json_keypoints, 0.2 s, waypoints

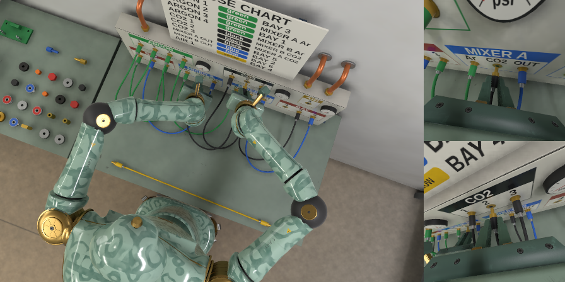R 666 -110 1027, 64 20 -74, 1 -97 -25, 15. L 666 65 911, 64 21 -74, 1 -97 -26, 15. Base. Camera 314 -122 2072, 15 5 -99, 35 -94 0
{"right": {"points": [588.6, -133.5, 1115.5, 665.4, -92.8, 1030.9, 665.7, -126.2, 1022.2]}, "left": {"points": [589.3, 40.1, 1000.4, 666.1, 48.1, 907.0, 665.8, 81.4, 916.0]}, "base": [0.0, 0.0, 0.000]}

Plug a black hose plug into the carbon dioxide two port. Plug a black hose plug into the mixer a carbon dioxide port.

{"right": {"points": [595.5, -133.5, 1116.1, 672.2, -99.9, 1029.5, 672.4, -119.3, 1024.5]}, "left": {"points": [595.5, 40.2, 1000.6, 672.5, 55.1, 909.2, 672.3, 74.4, 914.4]}}
